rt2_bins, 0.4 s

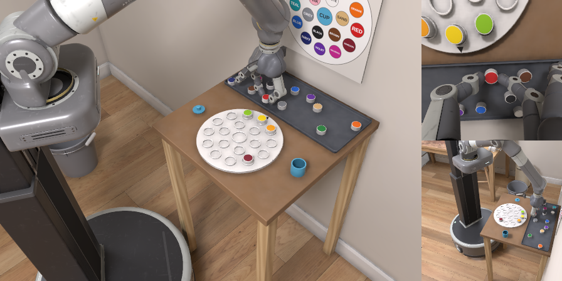R 641 171 841, 0 2 -100, -42 91 2, 22, tips 0 -25 176, 30 110 169, 0 21 178, -30 111 167. Base. Camera 312 -786 1687, 10 69 -72, 98 -21 -7

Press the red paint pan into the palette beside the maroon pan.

0 115 89 141 128 129 132 242 128 128 128 128 124 130 128 128 128 128 121 132 128 128 128
